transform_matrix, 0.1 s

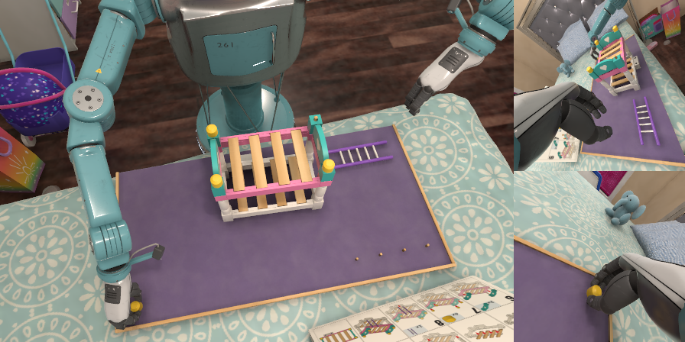R 787 -358 31, 0 0 -100, 94 -34 0, 17, tips 15 29 124, 24 60 125, 7 62 125. L 513 346 264, 0 0 -100, -50 86 0, 26, tips 15 -26 124, 24 -67 126, 6 -67 125. Base. Camera 916 -66 876, -45 5 -89, 18 98 -3
right matrix: 0.342 0.940 0.001 0.787 0.940 -0.342 0.003 -0.358 0.003 0.000 -1.000 0.031; gripper: 0.017; thumb: 0.015 0.029 0.124; index: 0.024 0.060 0.125; middle: 0.007 0.062 0.125
left matrix: -0.864 -0.503 0.001 0.513 -0.503 0.864 0.005 0.346 -0.004 0.004 -1.000 0.264; gripper: 0.026; thumb: 0.015 -0.026 0.124; index: 0.024 -0.067 0.126; middle: 0.006 -0.067 0.125
base: 0.000 0.000 0.000

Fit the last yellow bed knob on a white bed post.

right matrix: 0.342 0.940 0.003 0.787 0.940 -0.342 0.004 -0.358 0.005 0.002 -1.000 0.069; gripper: 0.002; thumb: 0.016 0.036 0.122; index: 0.023 0.057 0.124; middle: 0.007 0.059 0.124
left matrix: -0.864 -0.503 0.002 0.513 -0.503 0.864 0.005 0.346 -0.004 0.004 -1.000 0.264; middle: 0.006 -0.068 0.125
